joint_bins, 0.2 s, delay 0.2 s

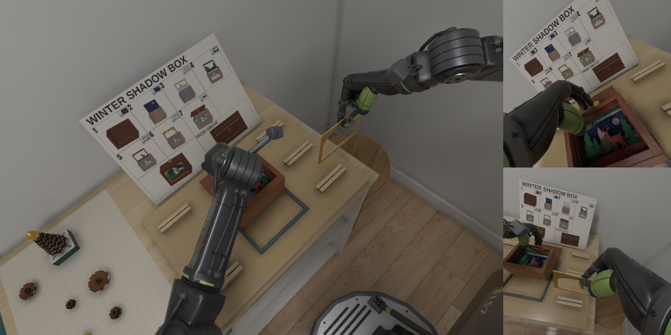R joints 61 67 -46 129 64 -74 75, 455 -208 232, 9 42 -91, 99 -17 2, 0, tips 16 39 124, 17 51 125, 7 45 62, -10 43 56, -22 42 51. L joints 68 17 -68 86 33 -78 64, 602 13 121, 8 -10 -99, -100 -1 -8, 21, tips 15 -29 124, 24 -65 125, 6 -65 125, -10 -40 66, -21 -39 59. Torso joints 450. Base. Camera 229 161 728, 48 -26 -84, -66 -74 -15

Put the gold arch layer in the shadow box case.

128 128 128 128 128 128 128 0 128 128 128 128 128 128 128 128 128 128 128 128 128 128 128 128 128 128 127 129 128 127 52 128 127 128 129 129 128 128 130 128 128 128 128 128 128 128 128 128 128 128
